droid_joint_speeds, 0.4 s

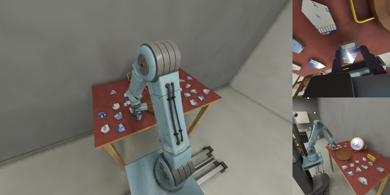R joints -4 22 4 129 -13 33 17, 435 48 48, 0 -1 -100, -24 -97 1, 44. Torso joints 474. Base. Camera 15 153 625, 66 -29 -69, -40 -92 0

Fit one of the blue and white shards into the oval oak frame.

[0.67, -0.01, 0.02, -0.11, -0.03, 0.13, -0.87, 0.42, 0.000, 0.000, 0.000, 0.000]
